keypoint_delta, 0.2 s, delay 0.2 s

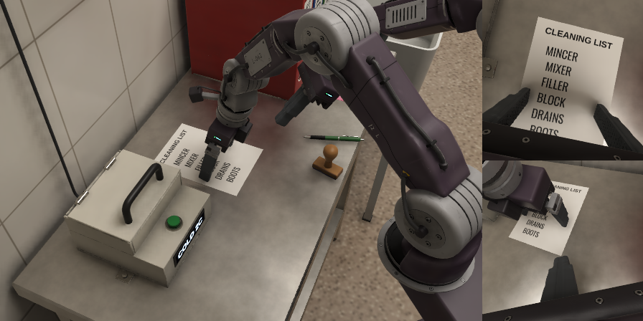R 90 772 823, -57 82 -9, -15 0 99, 0. L -53 839 770, -24 97 11, 41 0 91, 104. Camera 856, 0 74 67, 100 0 0

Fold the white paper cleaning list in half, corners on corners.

R501500500 L500506499500500501500500501
